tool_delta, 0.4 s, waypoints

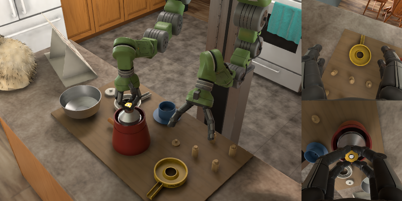R -101 836 1019, 0 100 0, -92 0 -39, 1, tips 20 -8 145, 18 9 145, -18 8 145, -18 -9 146. L 131 811 843, -29 77 -57, -89 0 45, 126, tips 18 74 147, 18 -75 146, -18 -75 146, -18 74 146. Base. Camera 1057, -1 63 78, 100 1 0

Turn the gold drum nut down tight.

R501500499500500500518t499489501i500510501m500511501r500490501 L500500500t500499500i500500500m500500500r500500500 B500500500
